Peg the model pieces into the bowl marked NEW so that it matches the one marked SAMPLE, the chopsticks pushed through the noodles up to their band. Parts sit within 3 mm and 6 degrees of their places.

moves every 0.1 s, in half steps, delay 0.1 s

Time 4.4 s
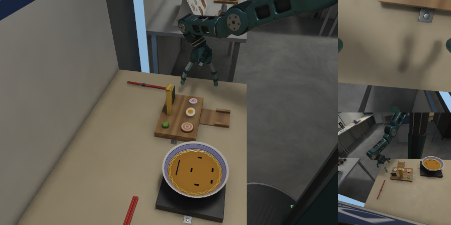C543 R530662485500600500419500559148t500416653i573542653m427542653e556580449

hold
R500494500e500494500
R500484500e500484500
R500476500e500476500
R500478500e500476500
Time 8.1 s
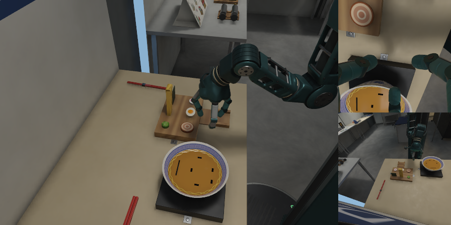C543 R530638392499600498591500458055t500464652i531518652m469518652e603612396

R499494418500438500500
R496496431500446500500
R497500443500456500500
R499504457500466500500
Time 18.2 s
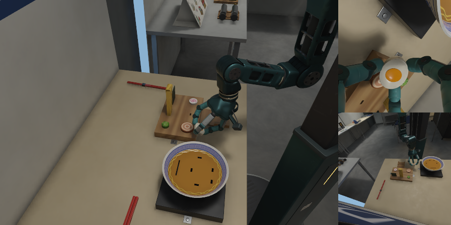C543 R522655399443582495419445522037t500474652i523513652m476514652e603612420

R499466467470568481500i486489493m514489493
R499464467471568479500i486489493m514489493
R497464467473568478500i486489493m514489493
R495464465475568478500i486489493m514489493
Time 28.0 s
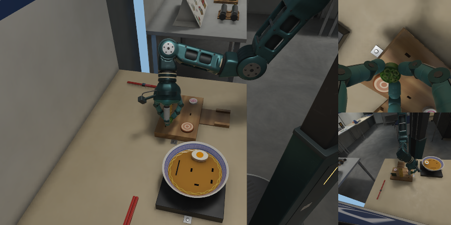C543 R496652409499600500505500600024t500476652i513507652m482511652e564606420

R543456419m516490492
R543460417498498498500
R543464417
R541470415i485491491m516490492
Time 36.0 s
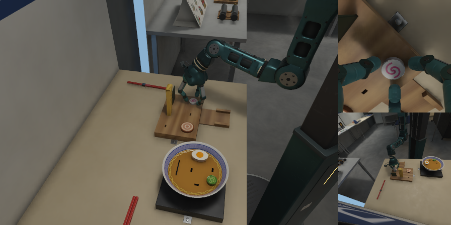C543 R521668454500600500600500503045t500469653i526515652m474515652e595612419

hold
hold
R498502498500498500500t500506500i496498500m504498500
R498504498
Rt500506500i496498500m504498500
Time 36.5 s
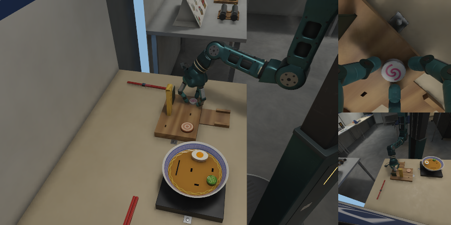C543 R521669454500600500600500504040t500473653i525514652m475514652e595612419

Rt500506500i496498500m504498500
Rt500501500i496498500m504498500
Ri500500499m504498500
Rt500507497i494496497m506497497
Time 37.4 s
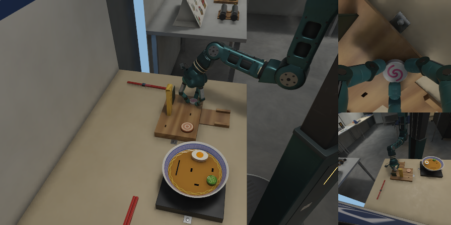C543 R521669454500600500600500504031t500477652i521512652m480512652e595612419

R502482500502498500500
R503468496502492500500
R503460492504484503500
R503464482507464507500
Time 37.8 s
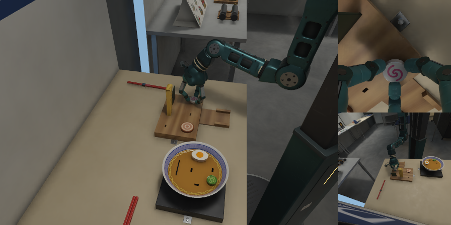C543 R521664453499600501600501508030t500477652i521512652m480512652e596612419

R504474472511442510500
R506482462515424510500
R505490456519414511500
R505494454522408513500
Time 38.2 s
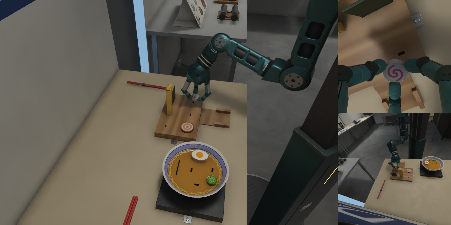C543 R522659446490599508585504553030t500477652i521512652m480512652e599612416

R507494453524404514500
R507496451526402512500
R507496453526404512500
R507498453528404512500
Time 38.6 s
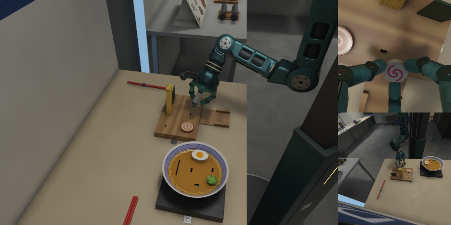C543 R523658436471595514528494596030t500477652i521512652m480512652e603612415

R505498452532406513500
R505498452535406511500
R507496453535406511500
R507496453536408514500
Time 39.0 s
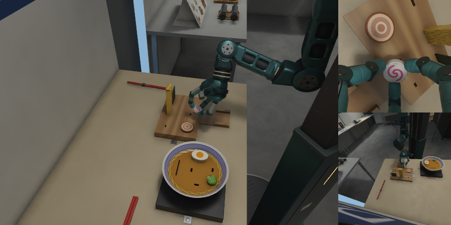C543 R524657425454588510460469586030t500477652i521512652m480512652e607611416

R505496454538408514500
R505494454538408514500
R505492454538410514500i483489492
R505490454541410512500i483489492
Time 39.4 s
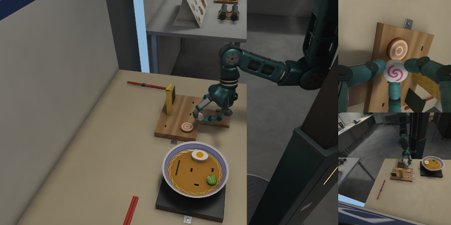C543 R525656415442581498422445530030t500477652i521512652m480512652e610611418

R505488454543408513500i483489492
R503484454541408512500i483489492
R503480454541410510500i483489492
R503476452543410509500i483489492
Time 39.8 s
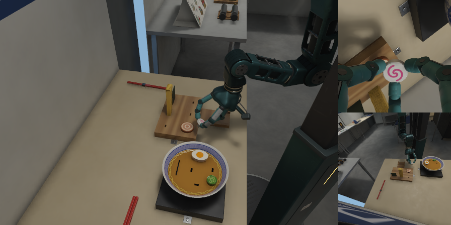C543 R526652404442579482432440457030t500477652i521512652m480512652e610611423

R503472452544408507500i483488492
R502470450542408504500i483488491
R502468446542410502500i483488491
R502466444542408500500i483488491
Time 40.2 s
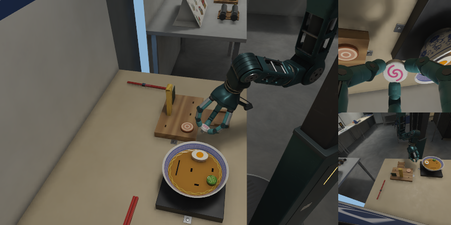C543 R527646393455585472483461409030t500477652i521512652m480512652e604612423

R503468442540408500500i483488491
R501476438539408498500i483488491
R502484436539406496500i483488491
R500492433537406495500i483488491
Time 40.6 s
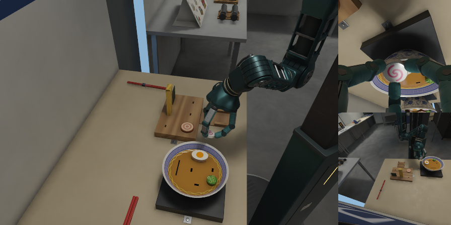C543 R528640380476594475549490413030t500477652i521512652m480512652e594612417

R500498433533406495500i483488491
R500502435529410494500i483488491
R499506441527418494500i483488491
R499512451521428493500i483488491
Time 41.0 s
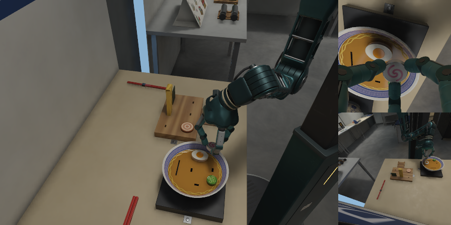C543 R528640366493599489593503464030t500477652i521512652m480512652e588611409

R500518460517442493500i483488491
R500526474511460496500i483488491
R500530486505478497500i483488491
R503524496502490498500i483488491
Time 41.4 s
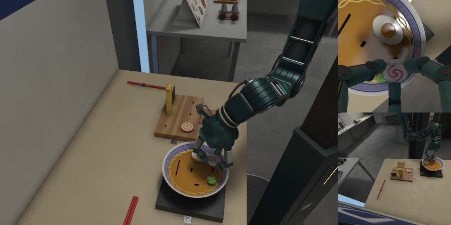C543 R528644358499600500600501500030t500477652i521512652m480512652e585610406

R502514500i483488491
Ri483488491
R500502500i483488491
Ri483488491
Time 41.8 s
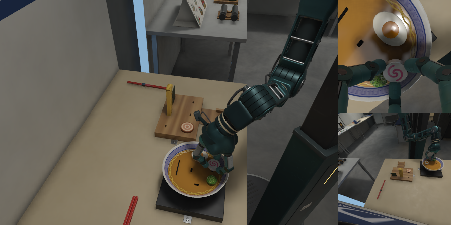C543 R528648358500600501600500504030t500477652i521512652m480512652e586611407

Ri483488491
Ri483488491
R500502500498502500500i483487491
R500504498500504500500i483487491
R500508498i483487491
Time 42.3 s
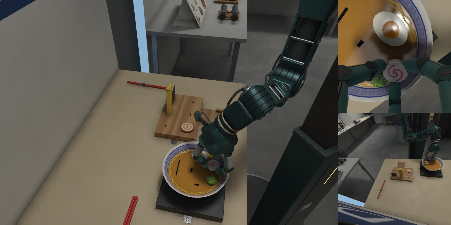C543 R528648358500600500600500503030t500477652i521512652m480512652e586611407

R500508498i483487491
R500510500i484487491
R500512502i484487491
R500512500i483487491m516491492
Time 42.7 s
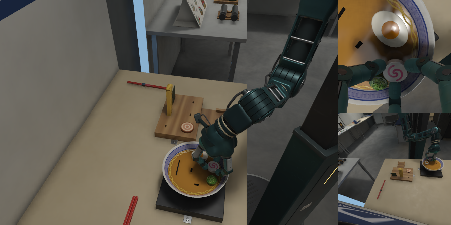C543 R528651358500600501600500503030t500477652i521512652m480512652e586611407

R500510500i484487491
Ri484487491
R500502500i484487491
Ri484487491
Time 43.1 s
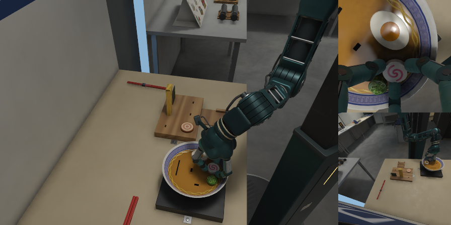C543 R528652358500600501600500502030t500477652i521512652m480512652e586611407

Ri484487491
Rt500511495i487490493m513493494
Rt500504498i496496498m504498498
Rt500499500i501500500m499500500
Rt500499500
Rt500498500i501501500m499501500
Rt500498500i502501500m498501500
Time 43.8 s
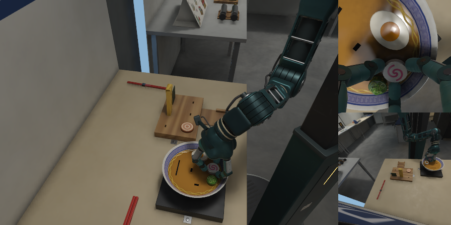C543 R528652358500600501600500502034t500475653i523513653m478512652e586611407

Rt500497500i503502500m497502500
Rt500497500i502501500
hold
hold
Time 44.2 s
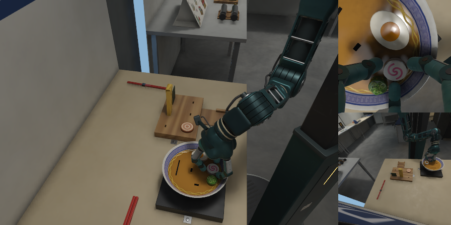C543 R528652358500600501600500502040t500471653i525515653m476514652e586611407

hold
Rm498501500
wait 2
R500486500t500495500i504502500m493504501
R500472502t500489500i509505500m486508501
R498462512498506500500t500489500i509505500m489506501
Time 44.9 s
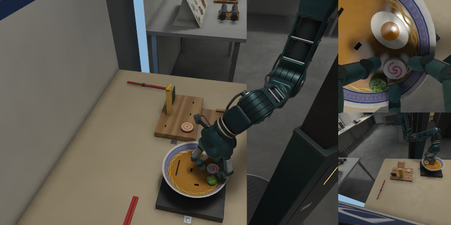C543 R528649358500600501600500502052t500466653i529517653m470518653e586611407

R496462526498514500500m495503500
R491472543500522500500
R487484559500530500500
R486492569498534500500
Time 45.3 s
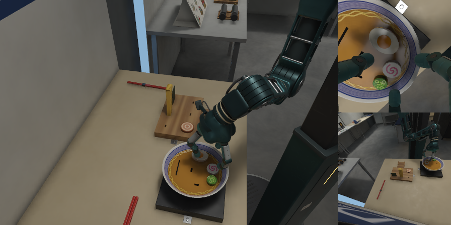C543 R526643366500600499599500486065t500459653i535520653m465520653e586611408

R485498573498536500500
R483502572500536500500
R483506570500536498500
R485510571500536498500
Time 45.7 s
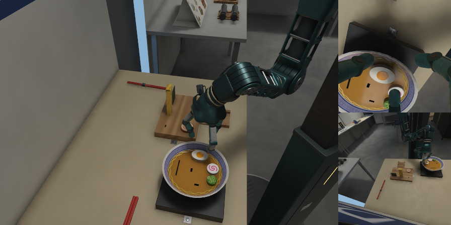C543 R523643382500600498592499460065t500459653i535520653m465520653e588611413

R484512568500538500500
R484518566500538500500
R484524564502536500500
R483530562502536500500
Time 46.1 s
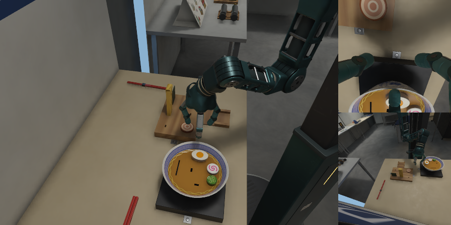C543 R519647397500600497577498436065t500459653i535520653m465520653e589612415

R483536562502536500500
R483542560504536499500
R483546556504536499500
R485550548502532500500
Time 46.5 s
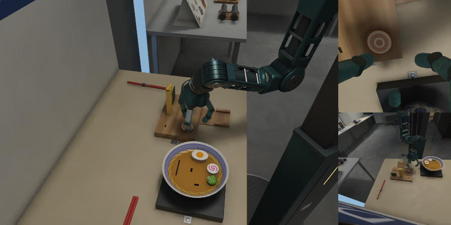C543 R516656410500600499556499417065t500459653i535520653m465520653e587612416

R488552539502524500500
R495550521502512500500
R499544506502504502500
R500530500
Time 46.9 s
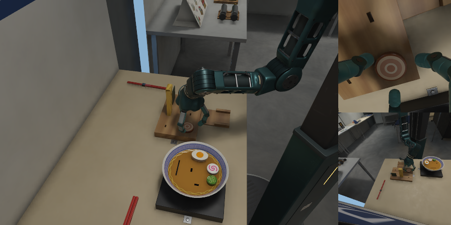C543 R514667416500600499546499411065t500459653i535520653m465520653e586611416

R500516500
R500506500500500500500
hold
R500502500
hold
Rt500503500i497498500m502499500
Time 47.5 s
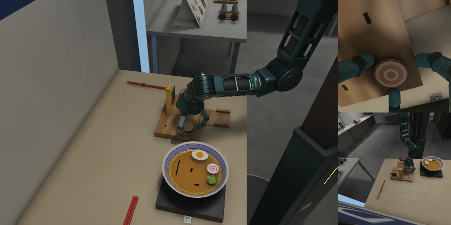C543 R514669416499600499546500411065t500459653i535520653m465520652e586611416

Rt500505500i495497500m504497500
R500502500500500498500t500505500
Rt500505500i495497500m504497500
R502502498t500505500i499500500m504497500
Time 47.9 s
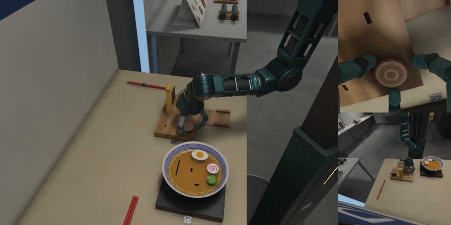C543 R514669416500600500546500411056t500464653i531518653m468518652e586611416

Rt500506500
Rt500502499i497498499m501499499
Rt500507498i490494497m508496498
Rt500512496i483490494m515492495
Rt500515495i479488492m519489493
R500502500t500515495m518490493
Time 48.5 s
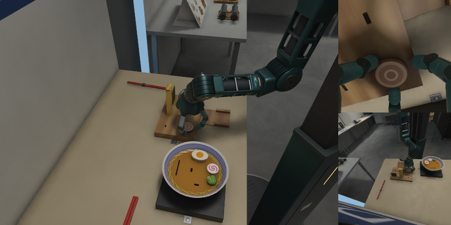C543 R514669416500600500546500411053t500466652i531518653m470517652e586611416

hold
hold
R500494500
R500484500
R502468498i489493495
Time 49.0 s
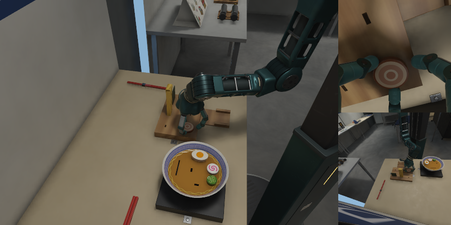C543 R514668416501600500546499411045t500466652i521512650m471517652e586611416

R499452492502494500500t500515495i496497499m518490493
R500444474502482502500
R501442456500468500500
R502440436500452500500
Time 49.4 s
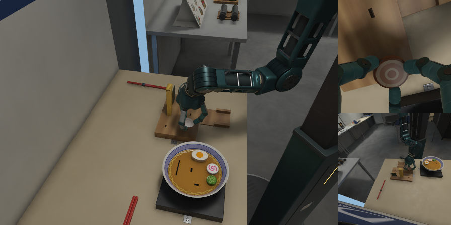C543 R514658412500600500554500416043t500466652i520511650m471517652e586611415

R500438419500440500500t500515495m516489493
R502442409498436500500m516488493
R500448405498434500500m516488493
R501458401498432498500m516488493
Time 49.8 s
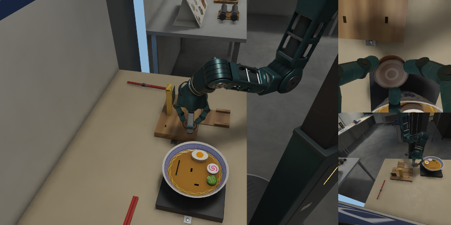C543 R514646396500600501582501442043t500466652i520511650m471517652e585611413

R501468397498432498500m516487493
R502482393498432500500m516487493
R504494393498434500500i495497498m515487493
R503502397498436500500m515486493
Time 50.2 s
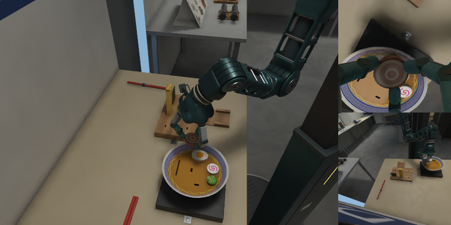C543 R515639371500600501600500497043t500466652i520511650m471517652e579609405

R502508403498440500500m515486493
R502518417498450500500m515486493
R502524434498460500500i495496498m515485493
R500530460498476500500i496496498m515485493
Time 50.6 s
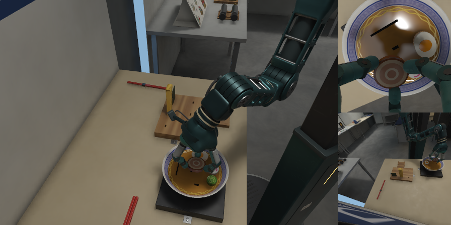C543 R515642351500600501592500538043t500466652i520511650m471517652e576607399

R500534484498490500500i496497498m514485493
R500526498498496500500i496497498m514485493
R502516502i496497498m515485493
Rt499516495i497497498m515484493
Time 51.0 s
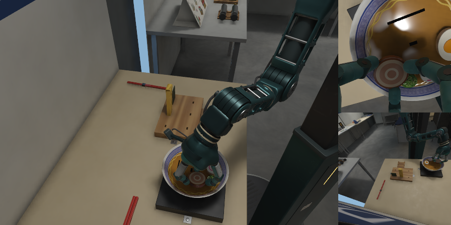C543 R515647347500600501589500546043t500466652i520511650m471517652e576608400

R500502500i497497498m514484493
Rt499515495m515484493
Ri497497498m514484492
Rt499515495i497497499m514484493
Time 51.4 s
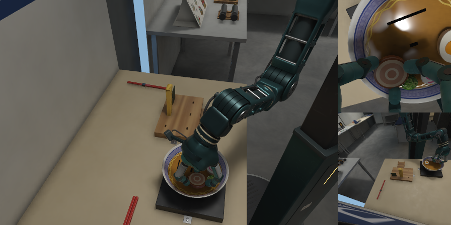C543 R515648347500600500589500546043t500467652i520511650m471517652e576608400

R500500500506502499500t499515495i498497499m514484493
R501498496514502498500t499515495i498497499m513484493
R501498494516502498500t499515495i498498499m513484493
R499498494516502500500t499515495i498498499m513483493
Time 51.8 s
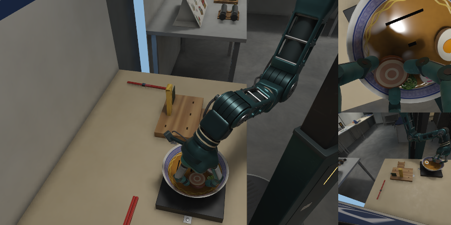C543 R515648347501600509589495545043t500467652i520512650m471517652e574606396

Rt499515495i499498499m513483493
R500498500504500501500t499515495i499498499m513483493
R502500502t499515495i499498499m513483493
Rt499515495i499498500m513483493
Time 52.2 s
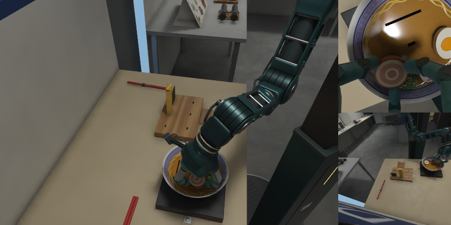C543 R515648347501599513590493544043t500467652i520512650m471517652e574605394

Rt499515495i499498500m513483493
Rt499515495i499498500m513483493
Rt499515495i499498500m513483493
R500500498500498500500t499515495i500498499m513483493
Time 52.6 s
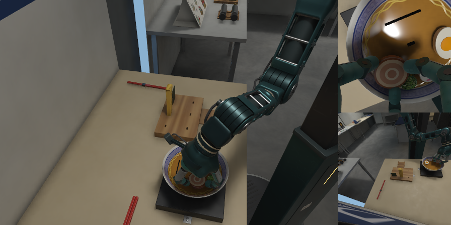C543 R515648347501599513590493544043t500467652i520512650m471517652e574605394

R500504500t499515495i500498499m513483493
R500508500t499515495i500498499m513483493
R500510500t499515495i500498500m513483493
R500510500t499515495i500498500m513483493
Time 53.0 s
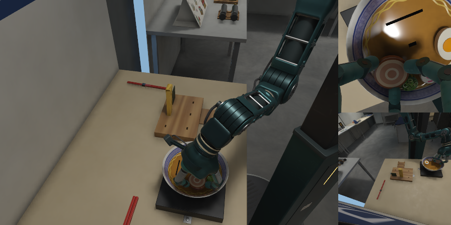C543 R515649347501599513589493545043t500467652i520512650m471517652e574606394

R500508500t499516495i500498500m514483493
Rt499516495i500498500m514483493
Rt499515495i500498500m513484493
Rt499514495i500498500m513484493
Rt499515495i500498500m513484493
